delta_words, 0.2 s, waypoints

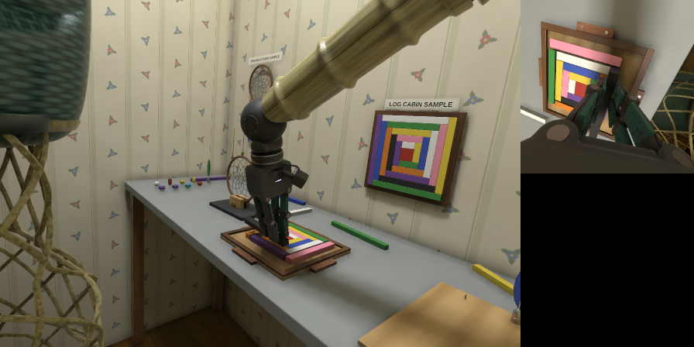R 47 223 571, 18 97 16, -78 24 -58, 15. Camera 289, 1 18 98, 100 -8 0

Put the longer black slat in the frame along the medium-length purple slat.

R left 3 down 11 near 24 ccw 2 tipright 1 close 15
